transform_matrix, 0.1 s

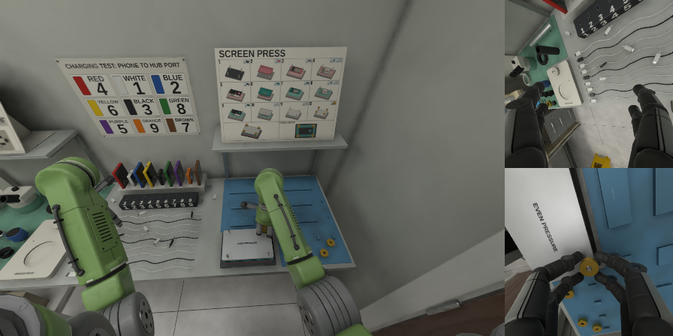R 484 -32 70, 0 0 -100, 99 -15 0, 16, tips 18 -16 147, 18 16 147, -18 16 146, -18 -16 146. L 417 505 223, 19 47 -86, -26 -82 -50, 126, tips 18 74 147, 18 -74 146, -18 -74 146, -18 74 147. Base. Camera 116 4 717, 74 3 -68, 4 -100 0
right matrix: 0.155 0.988 -0.001 0.484 0.988 -0.155 -0.001 -0.032 -0.001 -0.001 -1.000 0.070; gripper: 0.016; thumb: 0.018 -0.016 0.147; index: 0.018 0.016 0.147; middle: -0.018 0.016 0.146; ring: -0.018 -0.016 0.146
left matrix: 0.947 -0.257 0.193 0.417 -0.320 -0.824 0.467 0.505 0.039 -0.504 -0.863 0.223; gripper: 0.126; thumb: 0.018 0.074 0.147; index: 0.018 -0.074 0.146; middle: -0.018 -0.074 0.146; ring: -0.018 0.074 0.147
base: 0.000 0.000 0.000

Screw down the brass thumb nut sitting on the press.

right matrix: -0.344 0.939 -0.001 0.484 0.939 0.344 -0.002 -0.032 -0.002 -0.002 -1.000 0.071; index: 0.018 0.017 0.147; middle: -0.018 0.016 0.147
left matrix: 0.947 -0.257 0.194 0.417 -0.320 -0.824 0.468 0.505 0.040 -0.505 -0.862 0.223; middle: -0.018 -0.074 0.147
